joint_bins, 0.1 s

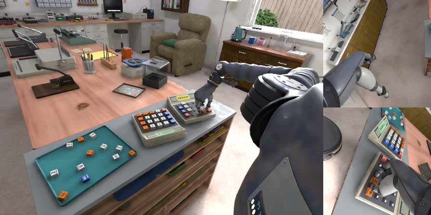R joints 100 129 -108 88 111 -73 -80, 153 -649 49, -14 -10 -99, 81 56 -17, 14, tips 15 27 124, 15 68 125, 7 43 71, -9 41 62, -21 40 56. L joints 88 51 -61 120 68 -98 61, 503 197 294, 0 0 -100, -100 0 0, 96, tips 15 12 123, 21 -106 124, 4 -106 125, -13 -107 122, -28 -104 102. Torso joints 616. Base. Camera 255 123 534, 13 -83 -55, -98 -19 6

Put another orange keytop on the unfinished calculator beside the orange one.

132 129 129 123 136 123 122 42 127 127 128 128 128 128 128 128 129 128 128 128 128 128 128 128 128 128 128 128 128 128 255 128 128 128 128 128 128 128 128 128 128 128 128 128 128 128 128 128 128 128
